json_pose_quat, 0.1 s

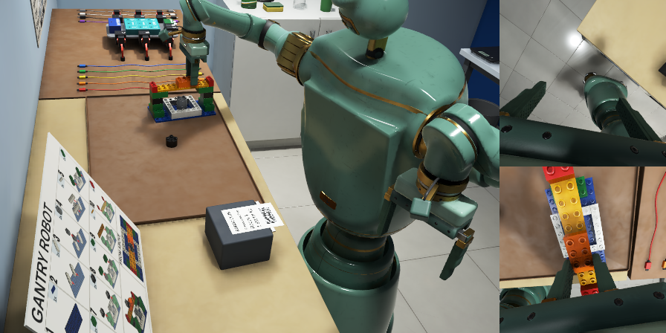R 255 -535 934, 1 -1 -100, -19 -98 1, 31. L 359 356 1038, 0 0 -100, 9 -100 0, 110. Base. Camera 943 635 1563, -52 -64 -57, -81 58 9
{"right": {"position": [0.255, -0.535, 0.934], "rotation": [0.007, 0.996, -0.094, 0.004], "gripper": 0.031}, "left": {"position": [0.359, 0.356, 1.038], "rotation": [0.001, -0.999, -0.047, -0.001], "gripper": 0.110}, "base": [0.000, 0.000, 0.000]}

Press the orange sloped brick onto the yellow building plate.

{"right": {"position": [0.255, -0.535, 0.933], "gripper": 0.000}, "left": {"position": [0.360, 0.356, 1.038]}}
